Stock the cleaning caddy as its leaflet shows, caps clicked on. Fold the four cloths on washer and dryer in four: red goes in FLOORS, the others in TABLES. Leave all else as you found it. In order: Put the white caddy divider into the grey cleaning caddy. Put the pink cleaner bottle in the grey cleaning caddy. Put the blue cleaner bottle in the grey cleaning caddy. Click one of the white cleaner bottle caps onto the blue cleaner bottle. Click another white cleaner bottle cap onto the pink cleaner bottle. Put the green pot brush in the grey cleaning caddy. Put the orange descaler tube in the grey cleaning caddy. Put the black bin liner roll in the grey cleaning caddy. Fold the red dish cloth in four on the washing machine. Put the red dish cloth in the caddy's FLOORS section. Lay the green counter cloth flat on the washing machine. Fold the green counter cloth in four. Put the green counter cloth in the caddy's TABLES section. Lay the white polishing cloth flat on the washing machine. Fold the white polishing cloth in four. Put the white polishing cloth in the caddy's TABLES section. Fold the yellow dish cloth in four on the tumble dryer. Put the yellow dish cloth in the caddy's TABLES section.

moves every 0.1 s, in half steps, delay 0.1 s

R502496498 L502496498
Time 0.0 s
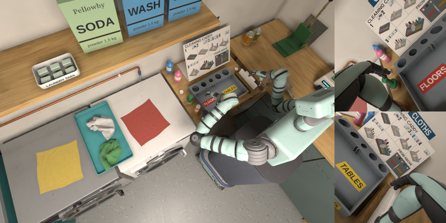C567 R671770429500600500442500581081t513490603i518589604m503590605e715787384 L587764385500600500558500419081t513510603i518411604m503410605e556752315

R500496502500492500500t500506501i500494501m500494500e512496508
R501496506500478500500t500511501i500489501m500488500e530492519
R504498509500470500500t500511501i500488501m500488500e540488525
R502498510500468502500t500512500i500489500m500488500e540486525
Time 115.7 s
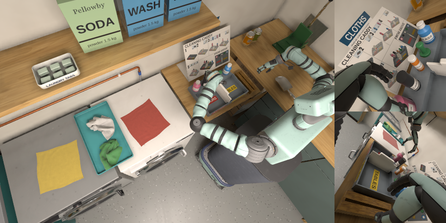C567 R684760440500600500400500490048t512509604i517569605m504570606e766737409 L580762419500600502505502400058t513496605i517425605m503426605e552733328

L454494399498486498500e466498407
L454496399498486500500
L454496399498486500500
L454496399498486498500
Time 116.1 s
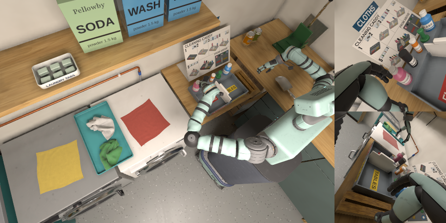C567 R683760440500600500400500490048t512509604i517569605m504570606e766737409 L570761397500600502516502401058t513496605i517425605m503426605e543732307

L454496399498486498500
L457496406496488501500
L474496442
L492498479498498500500
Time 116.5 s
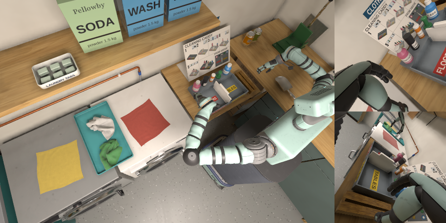C567 R683760440500600500400500490048t512509604i517569605m504570606e766737409 L560760376500600501525501403058t513496605i517425605m503426605e541725283

hold
hold
hold
hold
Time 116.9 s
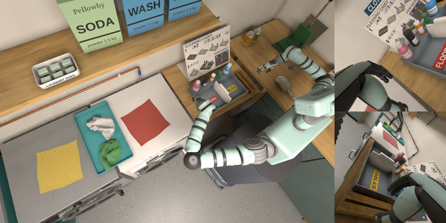C567 R683760440500600500400500490048t512509604i517569605m504570606e766737409 L559760374499600500526500404058t513496605i517425605m503426605e541724281

L499496496 B500502500
B500507500
B501515500
B502523501
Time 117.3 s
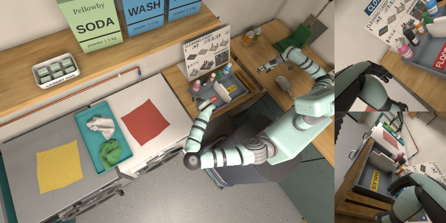C567 R683761439499600500400499490048t512509604i517569605m504570606e765737408 L559760373499600499526500404058t513496605i517425605m503426605e540724280

B503530501
B504537501
B505544501
B505550501
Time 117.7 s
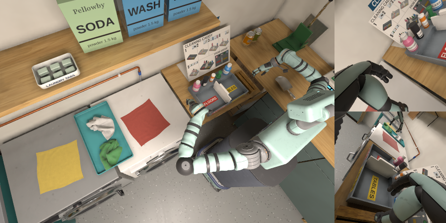C567 R671760433500600500400500490048t512509604i517569605m504570606e754737402 L547760366499600499527500404058t513496605i517425605m503426605e529724273

B505555501
B506559501
B506563502
B506566502
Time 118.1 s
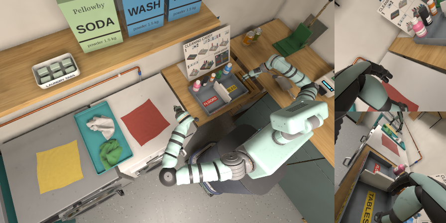C567 R650760421500600500401500490048t512509604i517569605m504570606e733737391 L526760354499600499527500404058t513496605i517425605m503426605e508724261

B506568502
B507569501
B507570501
B507569502
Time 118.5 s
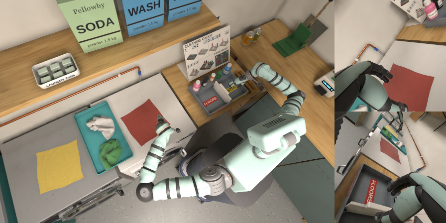C567 R623760405500600500401500489048t512509604i517569605m504570606e706737376 L500760338500600500527500404058t513496605i517425605m503426605e483724245

B506567502
B506565502
B506562501
B506557501
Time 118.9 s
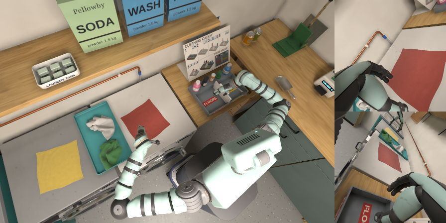C567 R596760390500600500401500489048t512509604i517569605m504570606e680737361 L473760321500600500528500404058t513496605i517425605m503426605e457724229

B505553501
B505547501
B504541501
B503534501
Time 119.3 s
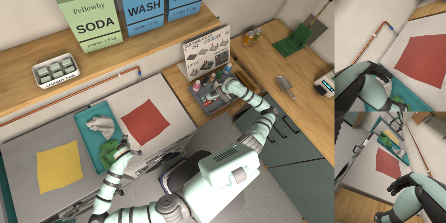C567 R575760377500600500401500488048t512509604i517569605m504570606e659737349 L452761309500600500528500404058t513496605i517425605m503426605e436724216

B502527501
B502519501
B501511500
hold
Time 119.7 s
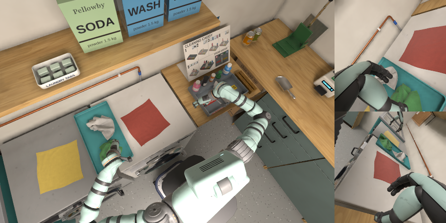C567 R564760370500600500401500488048t512509604i517569605m504570606e648737342 L441760301500600500528500404058t513496605i517425605m503426605e426724209

hold
hold
hold
hold
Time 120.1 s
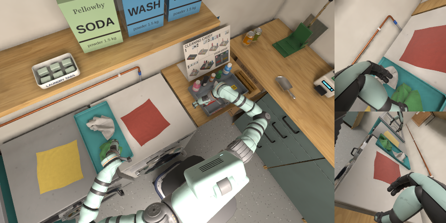C567 R564760371500600500401500488048t512509604i517569605m504570606e647737342 L441760302499600499528500404058t513496605i517425605m503426605e425724209

hold
hold
hold
hold
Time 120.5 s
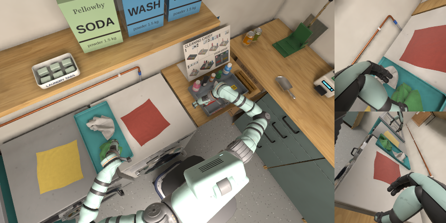C567 R564760370500600500401500488048t512509604i517569605m504570606e647737342 L441760301500600500528500404058t513496605i517425605m503426605e425724209

R468510502500514500500t500499500i501501500m500501499 L510512522500494500500t500497500i500503500m500503500
R433522503500528500500 L517526548500488500500i500502500m500501500
R420528506500534502500m500501500 L517532558502486502500t500492500i500505500m500503500
R418528508500534502500e444536527 L517532558502486502500t499500500i501500500m500501500
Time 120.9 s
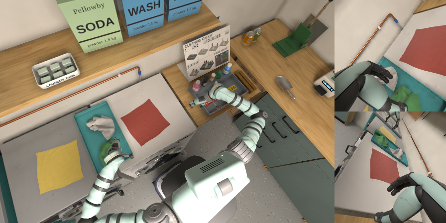C567 R557763371500600500400500498049t512509604i518570605m504570605e643739345 L443763307500600499533499405055t513494605i517427605m503427605e425728216

R419526504502534502500e436540527 L519530555502486500500t500495500i500504500m500503500
R421524501502534502500e434538525 L521528553502486500500t500501500i500501500m500501500
R421524501501534504500e429538522 L521528553502486502500i500501500
R421524503501534504500e424538517 L521530555502486502500i500499500
